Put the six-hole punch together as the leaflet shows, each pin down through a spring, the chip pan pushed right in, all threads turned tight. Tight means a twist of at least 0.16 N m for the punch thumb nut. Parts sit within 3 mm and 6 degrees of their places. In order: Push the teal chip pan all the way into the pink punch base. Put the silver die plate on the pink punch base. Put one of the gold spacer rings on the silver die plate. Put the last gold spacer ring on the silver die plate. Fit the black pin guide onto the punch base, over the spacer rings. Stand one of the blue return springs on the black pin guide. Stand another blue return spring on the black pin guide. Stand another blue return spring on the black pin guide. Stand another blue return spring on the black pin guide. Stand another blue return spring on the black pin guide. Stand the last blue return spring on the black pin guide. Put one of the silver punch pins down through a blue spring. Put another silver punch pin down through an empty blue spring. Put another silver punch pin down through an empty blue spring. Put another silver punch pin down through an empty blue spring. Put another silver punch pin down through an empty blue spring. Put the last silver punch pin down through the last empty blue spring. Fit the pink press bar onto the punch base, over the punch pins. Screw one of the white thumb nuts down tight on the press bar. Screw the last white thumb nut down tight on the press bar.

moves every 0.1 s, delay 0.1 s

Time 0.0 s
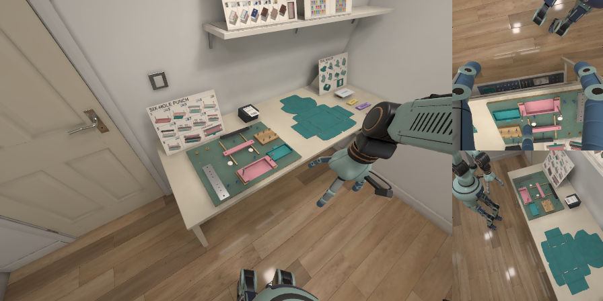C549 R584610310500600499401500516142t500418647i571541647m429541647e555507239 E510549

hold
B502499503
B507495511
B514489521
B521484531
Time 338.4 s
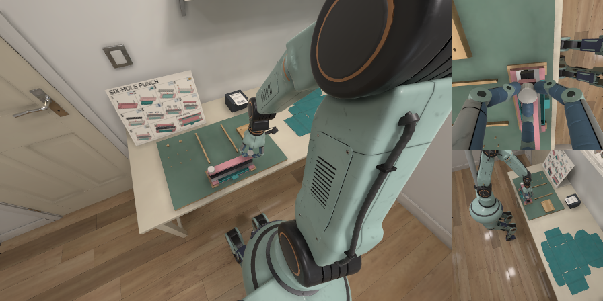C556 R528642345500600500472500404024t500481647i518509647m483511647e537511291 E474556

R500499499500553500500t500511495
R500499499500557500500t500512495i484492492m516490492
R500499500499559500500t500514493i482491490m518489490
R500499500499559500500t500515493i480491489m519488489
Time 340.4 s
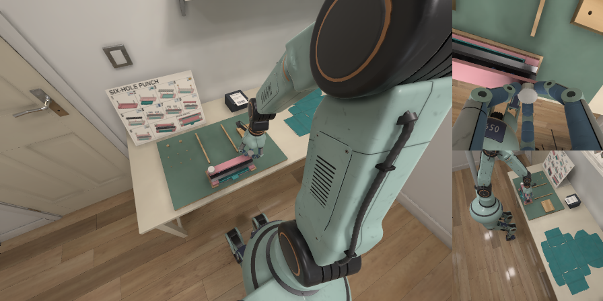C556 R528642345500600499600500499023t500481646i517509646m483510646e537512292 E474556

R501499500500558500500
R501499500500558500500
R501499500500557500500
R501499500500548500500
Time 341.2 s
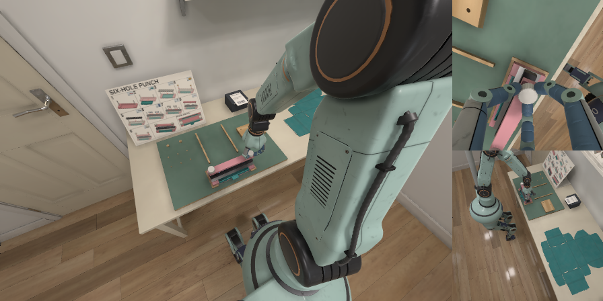C556 R528643345500600500534500406023t500481646i517510646m483510646e537511291 E474556

hold
Rt500511495i485494492m514491493
Rt500504499i495498498m505497498
R501499500500498500500t500499500i501500500m499500500
Rt500497500i503501500m498502500
Rt500495500i504502500m497502500
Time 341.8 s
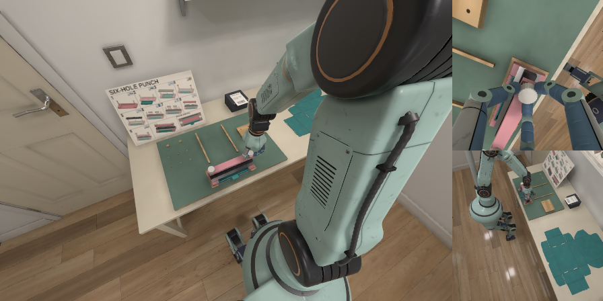C556 R528642345499600500535500406027t500479647i518510647m480510647e537511291 E474556

R500500500500497500500t500495499i504503499m497503499
R500500500500485500500t500497500i503502500
R500500499500472499500t500499500m499501500
R500500499500460499500
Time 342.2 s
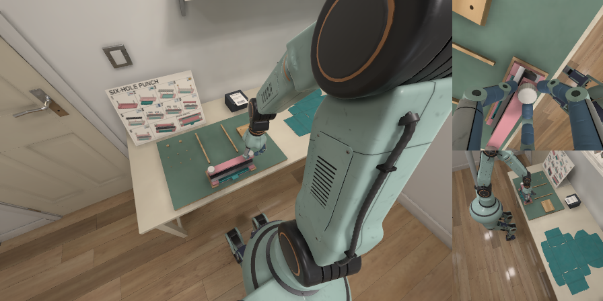C556 R528642345500600500549500413036t500474647i522513646m478513646e537511291 E474556

R500500500500451500500
R500500501500447500500
R500500500500445500500
R500500500500445500500
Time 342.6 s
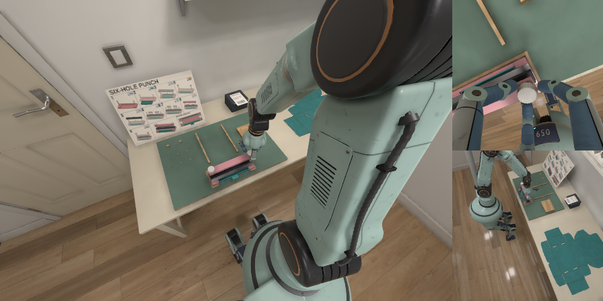C556 R528642345500600500595500470036t500474647i522513646m477513647e537511291 E474556

R500500500500447500500
R500500500500447500500
R500500500500446500500
R500500500500446500500
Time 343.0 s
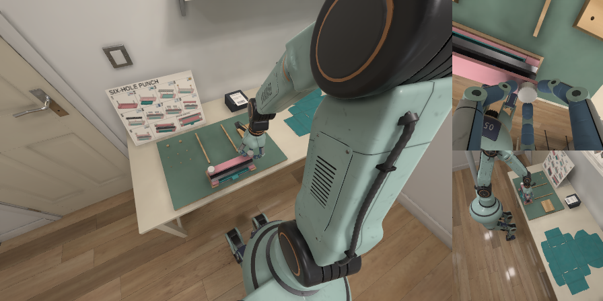C556 R528642345500600500588500548036t500474647i522513646m477513647e537511291 E474556

R500500500500446500500
R500500500500446500500
R500500500500447500500
R500500500500455500500
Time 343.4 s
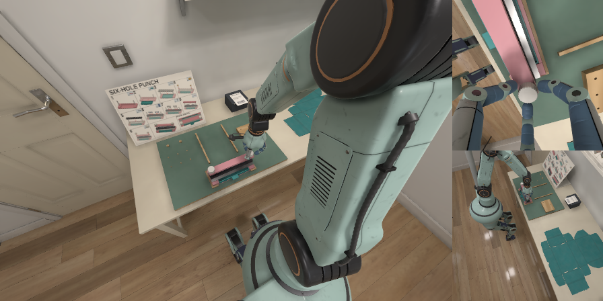C556 R528642345500600500523500597036t500474647i522513646m477513647e537511291 E474556

R500500500500467500500
R500500500500481500500
hold
R500500500500499500500
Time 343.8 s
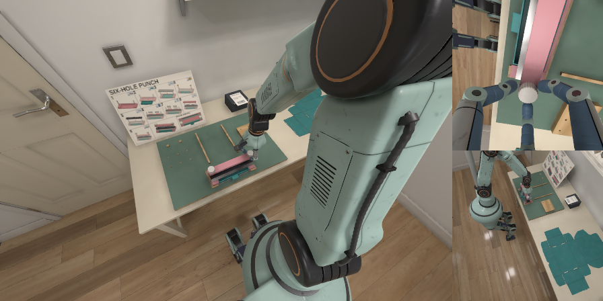C556 R528642345500600500482500598036t500474647i522513646m477513647e537511291 E474556

hold
hold
Rt500505500i496498500m505497500
hold
Rt500505500i496498500m505497500
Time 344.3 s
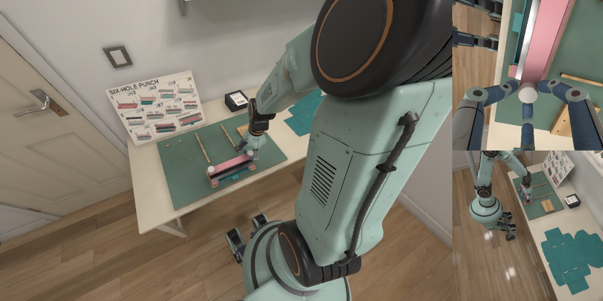C556 R528642345500600500482500598030t500478647i520512647m481511647e537511291 E474556

Rt500505500i496498500m505497500
Rt500501499i498499499m502499499
Rt500506497i491495496m509495496
Rt500512494i485491492m515491491
Rt500515493i481489489m519489489
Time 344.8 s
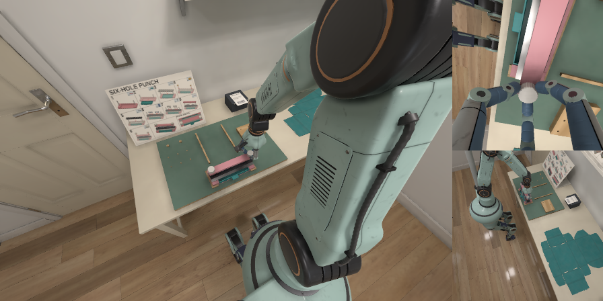C556 R528642345500600500482500598025t500480646i518511646m483510647e537511291 E474556

R500499500500502500500
R500498500500514500500
R500498500500527500500
R500499500500537500500
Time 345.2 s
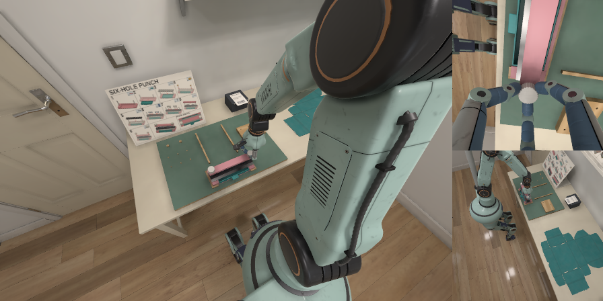C556 R528643344500600499503501600024t500481646i518510646m484510646e537512291 E474556

R500499501500543500500
R500498501500545500500
R500498500500546500500
R500499500501547500500
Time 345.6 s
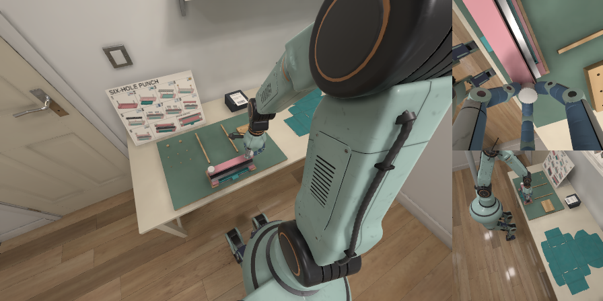C556 R528643345500600499564501576024t500480646i518510646m484509646e537512292 E474556

R500499501501546500500
R500498501500546500500
R500498501500545500500
R501499501500540500500
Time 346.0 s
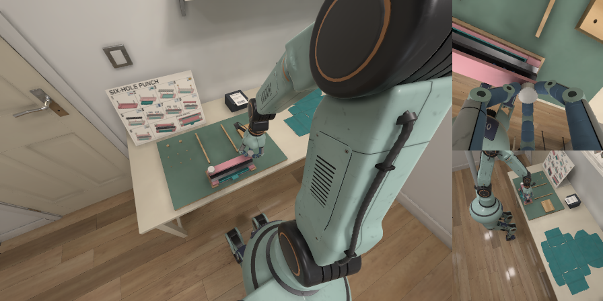C556 R528643345500600499598500517024t500480646i518508646m485511646e537512292 E474556

R501499501500535500500
R500498500500529500500i480495491m515486490
R500498500500524500500
R501498501500521500500i479499491m513484490
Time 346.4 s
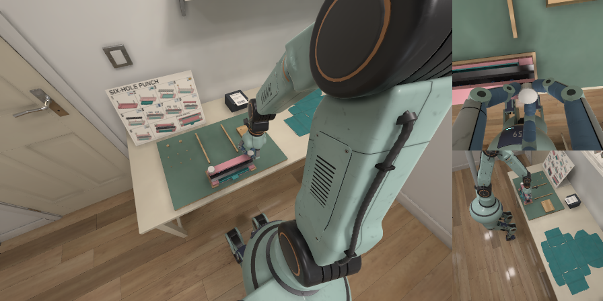C556 R528643345500600500596500472023t500481646i520505645m486513646e537512292 E474556

R501498500500516500500
R500498500500509500500i479502491m513481489
R500498500500504500500
Ri478503491m512479489
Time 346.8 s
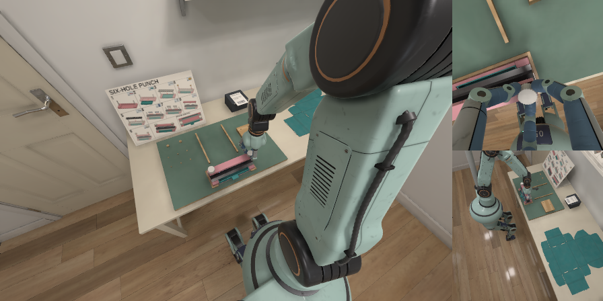C556 R528643345500600500591500458023t500481646i519504645m486513646e537512292 E474556

hold
Ri477505491m511478489
hold
Ri477505491m511477488
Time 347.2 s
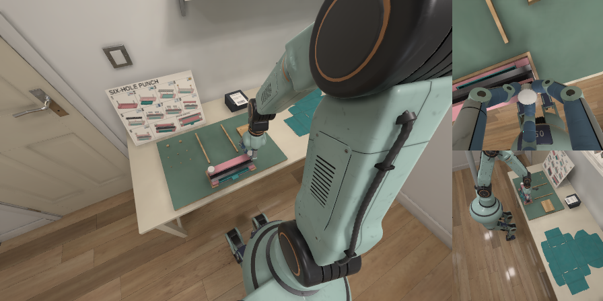C556 R528643345500600500591500458023t500481646i518505645m485512646e537512292 E474556

hold
R500498499500504500500
R500498499500509500500
R500498499500512500500t501514493i479505491
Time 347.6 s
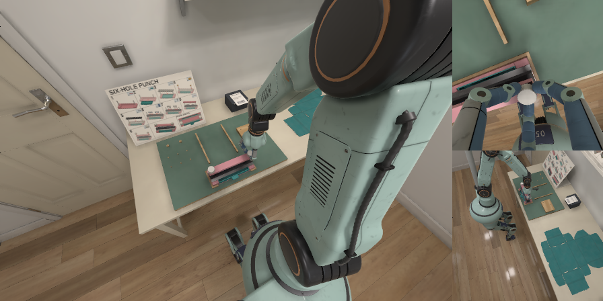C556 R528643345500600500588500453023t500481646i517506645m484512646e537512292 E474556

R500498499500513500500
R500498499500511500500
Ri486495493m511478489
Ri492490496m510479490
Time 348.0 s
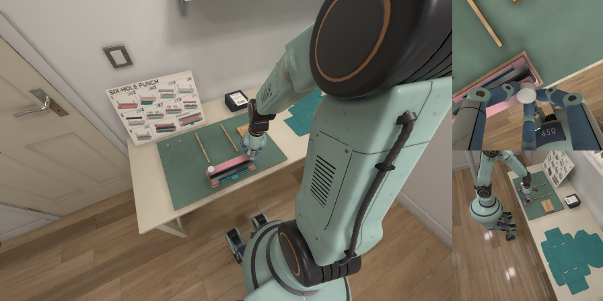C556 R528643344500600500582500442023t500479646i506517642m486511645e537512292 E474556

Ri497488498
Ri497487497m509479490
hold
Rt500517492i497487496
Ri497486496m508481490
Rt500511496i498492498m507492495
R499498502500501500500t500502499i499499499m501498499
Rt500498500i501501500m498501500
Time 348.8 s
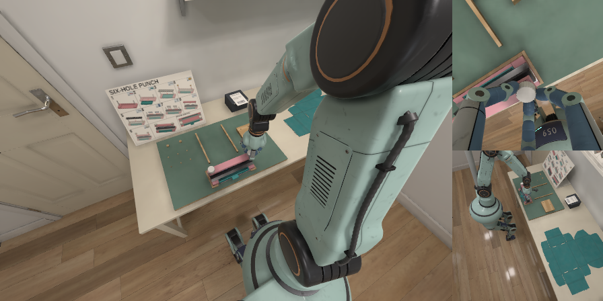C556 R528643344500600500581500442024t500477647i509516644m487511646e537511291 E474556

Rt500496500i503502500m496501500
Rt500493500i509502501m491503500
Rt500486500i522505502m481508500
Rt500489500i520503502m484507501
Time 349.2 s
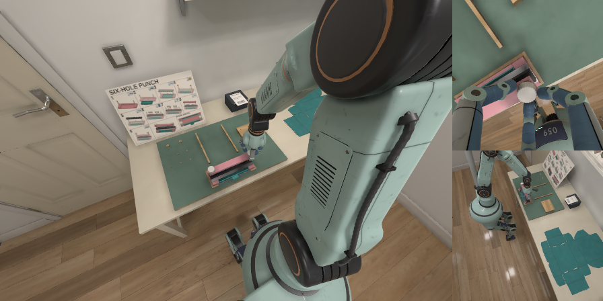C556 R528642345500600500581500441042t500468647i519519645m476515646e537511291 E474556

Ri513501501m491504501
Ri505499500
Ri502499500
R500499500
hold
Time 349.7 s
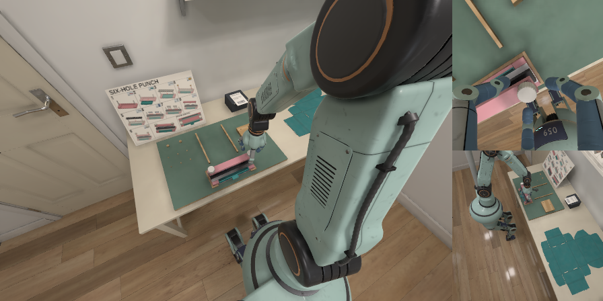C556 R528642345500600500581500441060t500462647i532519646m467519647e537511291 E474556

R500498500
R500494500
R500487499500496500500
R499478496500487500500
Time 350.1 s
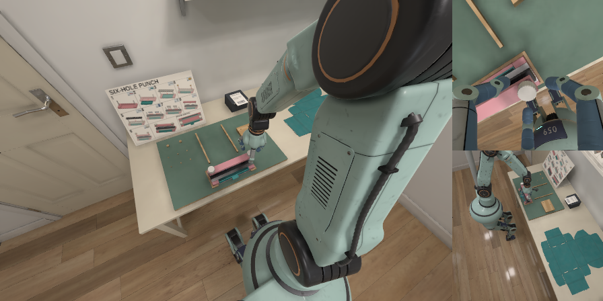C556 R528640345500600500581500442060t500462647i532519646m467519647e537510289 E474556

R498474493500477500500
R497476491500468500500
R497480490500463500500
R497481489500462500500
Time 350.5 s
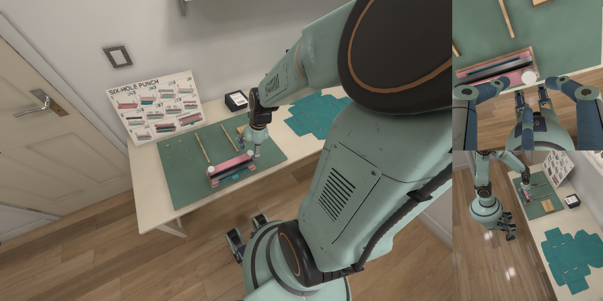C556 R527630342500600500597500477060t500462647i532519646m467519647e539507278 E474556

R497481489499461500500
R496482490499461500500
R496482490500462500500
R497481489500461500500
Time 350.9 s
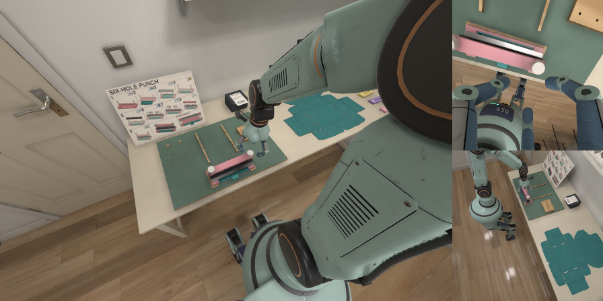C556 R525621337500600500593500536060t500462647i532519646m467519647e541505269 E474556

R497481489500462500500
R497482490500461500500
R497482490499461500500
R497482490499462500500
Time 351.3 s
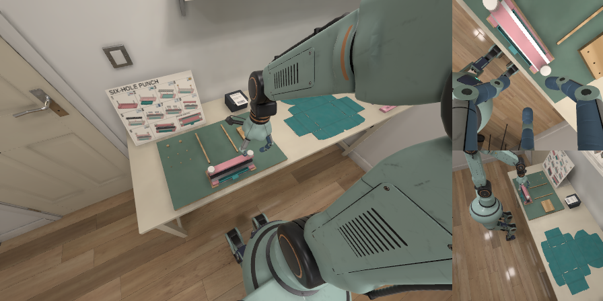C556 R524613332500600500557500582060t500462647i532519646m467519647e544503260 E474556

R497485491500464500500
R497492492500470500500
R498498494499480500500
R499500498499490500500
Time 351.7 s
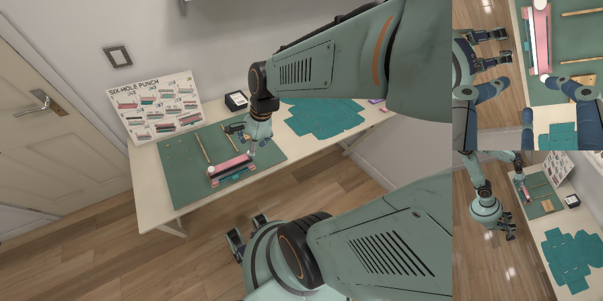C556 R523608328500600500511500599060t500462647i532519646m467519647e546503256 E474556

hold
hold
hold
hold
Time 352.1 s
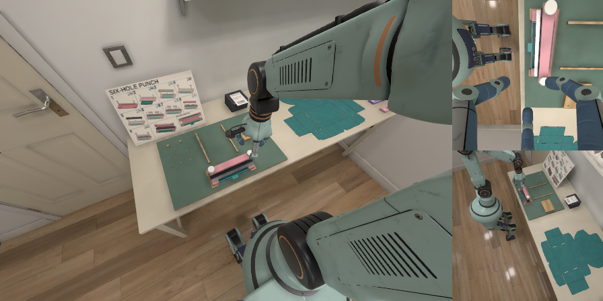C556 R523608328500600499506501600060t500462647i532519646m467519647e545503256 E474556

hold
hold
hold
hold
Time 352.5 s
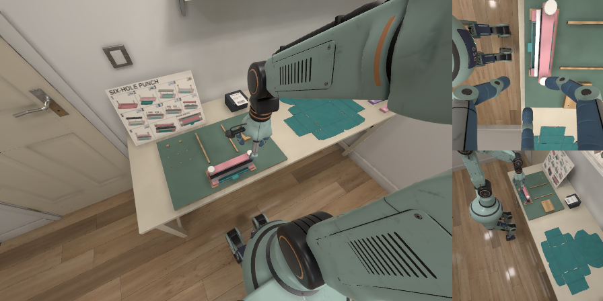C556 R523608328500600499507501600060t500462647i532519646m467519647e545503256 E474556

hold
hold
hold
hold
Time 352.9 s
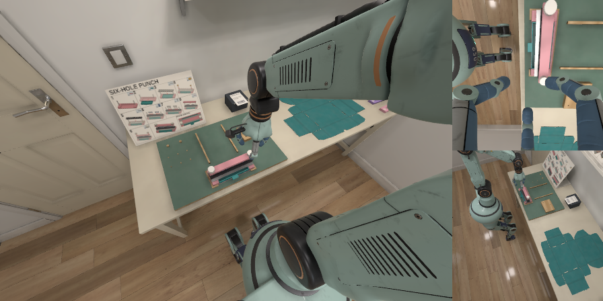C556 R523608328500600499507501600060t500462647i532519646m467519647e545503256 E474556

done
